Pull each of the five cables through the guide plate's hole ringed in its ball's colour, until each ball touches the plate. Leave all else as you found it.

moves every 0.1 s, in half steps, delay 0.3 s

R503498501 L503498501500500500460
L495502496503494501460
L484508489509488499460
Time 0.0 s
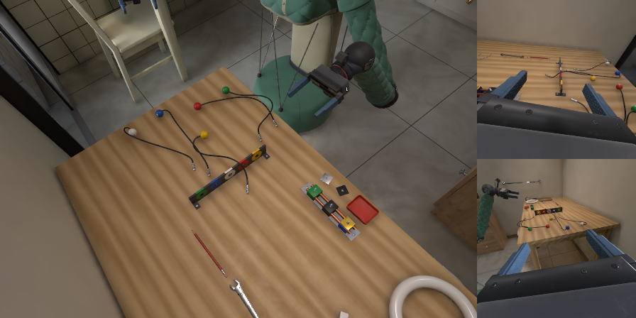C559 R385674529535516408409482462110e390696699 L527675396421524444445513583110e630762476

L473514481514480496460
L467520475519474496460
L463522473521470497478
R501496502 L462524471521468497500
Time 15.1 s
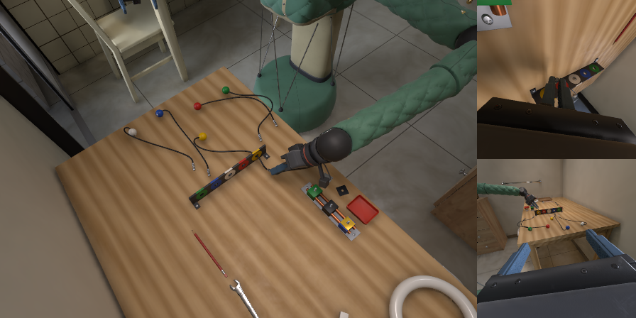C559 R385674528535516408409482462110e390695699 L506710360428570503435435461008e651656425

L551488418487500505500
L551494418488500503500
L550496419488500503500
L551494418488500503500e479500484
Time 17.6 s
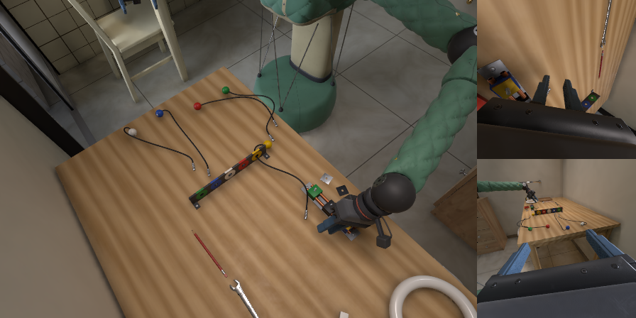C559 R385674528535516408409482462110e390695699 L536706313441580488420441496028e644654421

L484500535485514467500
L482500536487514466500
L481502535487514466500
L484506533488512468500
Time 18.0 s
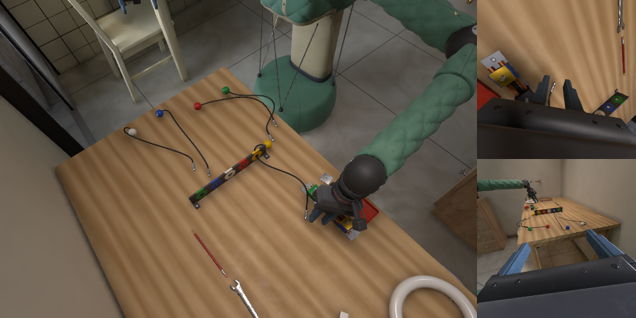C559 R385674528535516408409482462110e390695699 L532707320462591484408463510028e641653420

L490518522489510474500e466492485
L494526510493508481500
L499516503497504490500
hold
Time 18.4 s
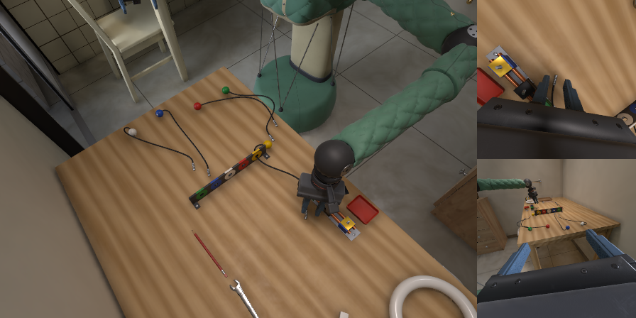C559 R385674528535516408409482462110e390695699 L528708327483596477403488522028e637652418

hold
hold
L499496503
hold
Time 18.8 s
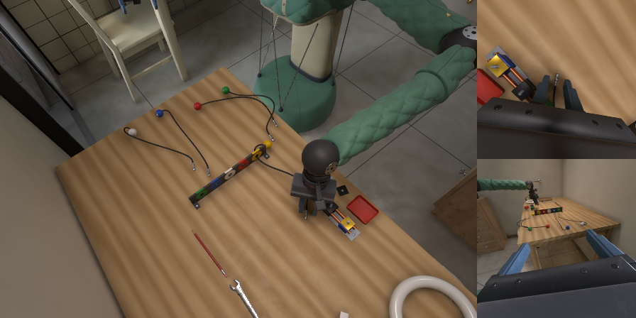C559 R385674528535516408409482462110e390695699 L527713329493596474404500527028e635651417

L499498503
hold
hold
hold
L499512505500498500500
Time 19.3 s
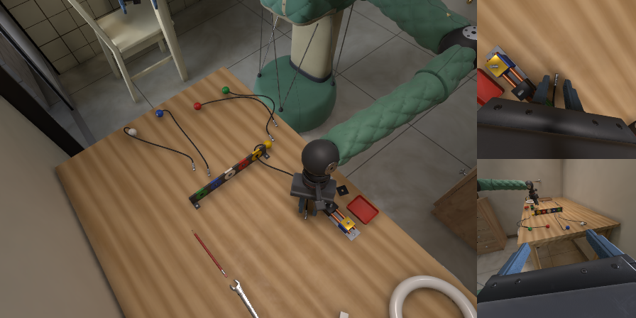C559 R385674528535516408409482462110e390695699 L527713329493596474404500527028e634651417

L500526507500494500500
L500530507
L500522504
L500518504498498501500
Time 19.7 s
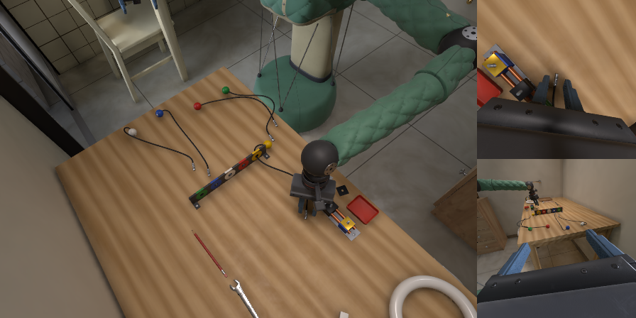C559 R385674528535516408409482462110e390695699 L527715329493596474403500526028e634651417

L499514503
L501506502
hold
hold
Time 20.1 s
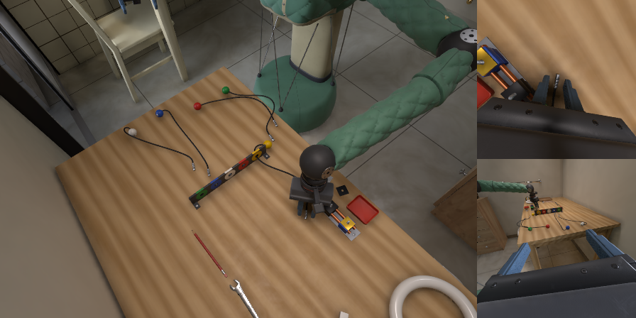C559 R385674528535516408409482462110e390695699 L527720330493596473403500524028e634653416

L499496503500500500472
hold
hold
hold
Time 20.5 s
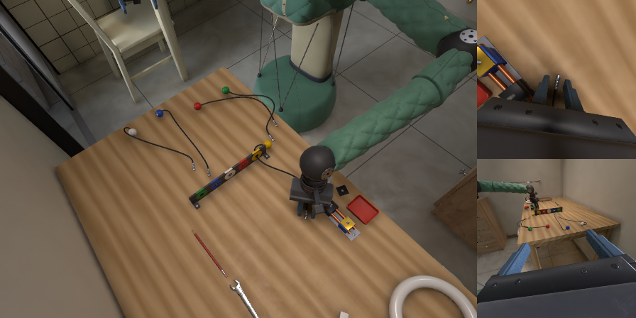C559 R385674528535516408409482462110e390695699 L527722330493596473403500523028e634653416

hold
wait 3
L499478503499498498500
L499450505499494498500
L500422507497490499500
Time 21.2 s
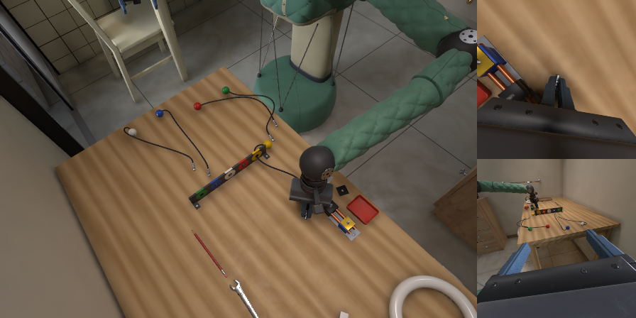C559 R385674528535516408409482462110e390695699 L527722330493596473403500523008e634653416

L503408510497488499500
L515414521496484500500
L537430539496478500500
L557452550496474500500
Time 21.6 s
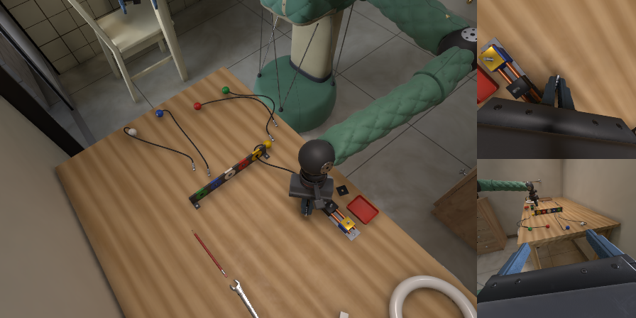C559 R385674528535516408409482462110e390695699 L527713330495596472402500519008e635651417

L567466553496474500500
L565478543496478500500
L553488519497486499500
L543494498499492498500
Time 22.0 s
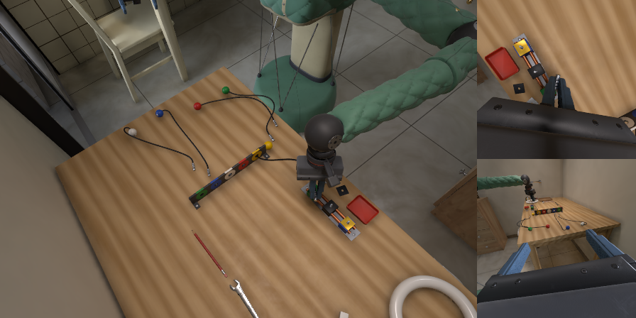C559 R385674528535516408409482462110e390695699 L532700335498595469400500507008e642650420

L536500483500496500500
L532500476
L531500474
L524498481
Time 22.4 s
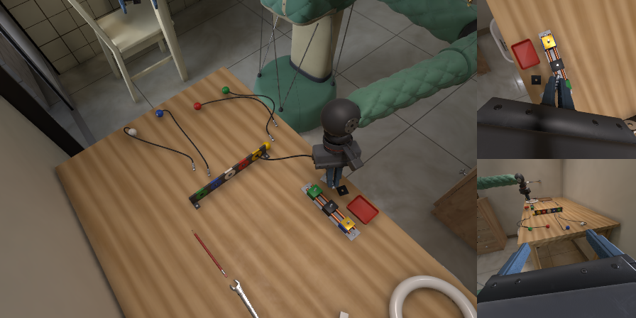C559 R385674528535516408409482462110e390696699 L545696341503594466400500493008e652651426

L512496493
hold
hold
L505496488497496499500
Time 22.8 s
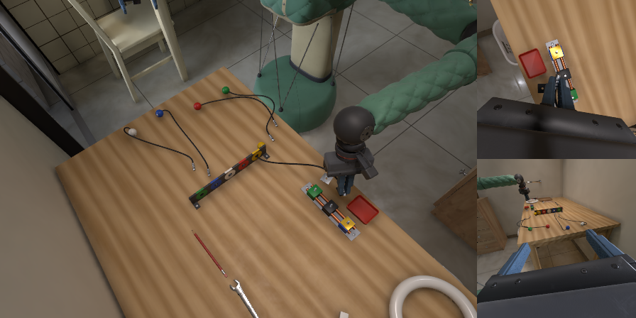C559 R386674528535516408409482462110e390696699 L551697337502594466400500492008e654652427

L509496476497490499500
L510496471497488499500e476492487
L508496470497490499500e476492487
L504496472497492499500e476492487
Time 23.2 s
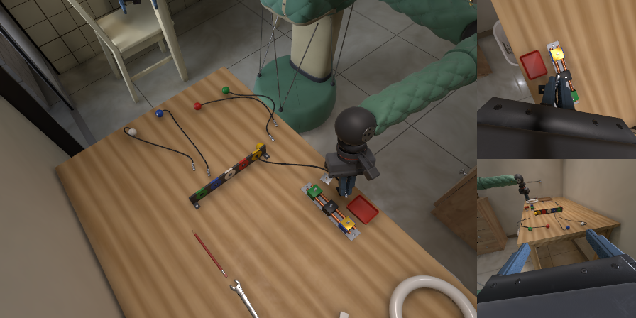C559 R385674528535516408409482462110e390696699 L552697335503594466400500491008e654652427

L504498475497492499500
L500496477497494499500
L498498478497494499500
L497500476497494499500
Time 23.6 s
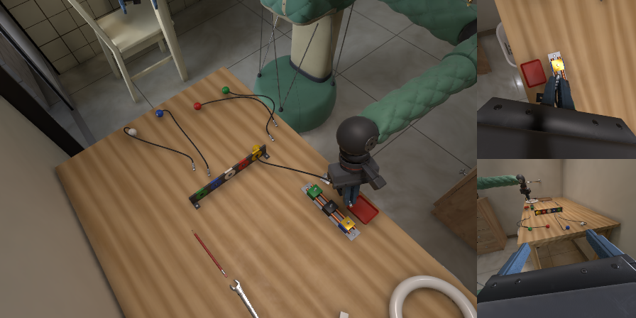C559 R385674528535516408409482462110e390696699 L553698328506593465401500484008e650651425

L498500478497494499500
L498500478497494499500
L499498479497494499500
L501498486
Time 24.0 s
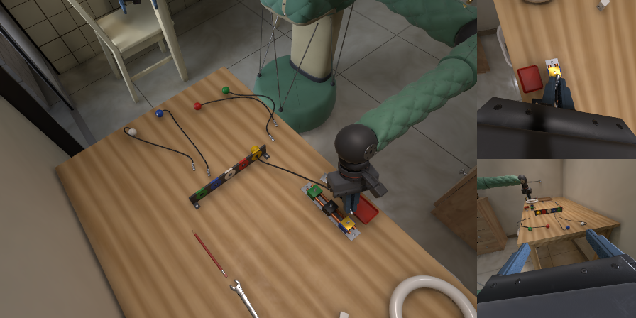C559 R385674528535516408409482462110e390695699 L553698324508593464402500479008e647650423

L500498493
L487506487
L473514474
L462520467
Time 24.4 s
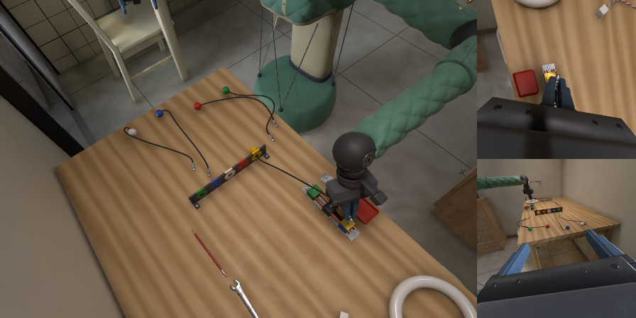C559 R385674528535516408409482462110e390695699 L552699319509593464403500475008e644650421

L455522464
L458524469
L464528475500502500500
L473534486500506500500
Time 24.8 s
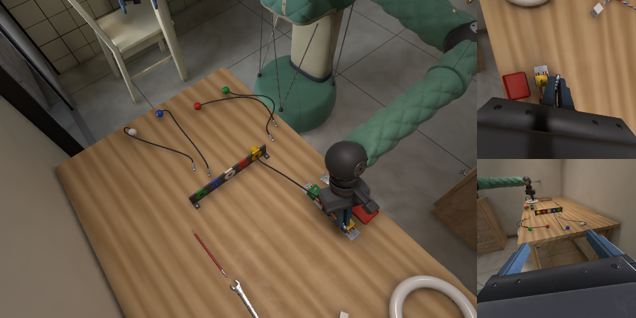C559 R385674528535516408409482462110e390695699 L546702314509593464403500475008e637650418

L482538497500508500500e471504490
L489538502501508502500
L491538505503510501500
L491538508503510501500
